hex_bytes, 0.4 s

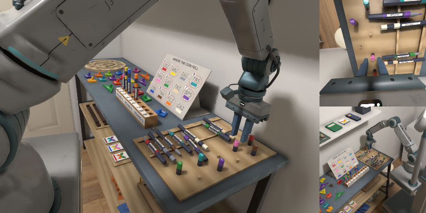R 261 323 512, 0 100 0, -49 0 87, 26. Base. Camera 391, 3 43 90, 100 -7 0

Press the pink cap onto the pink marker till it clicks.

7F38058347F68147FDC2D800800800
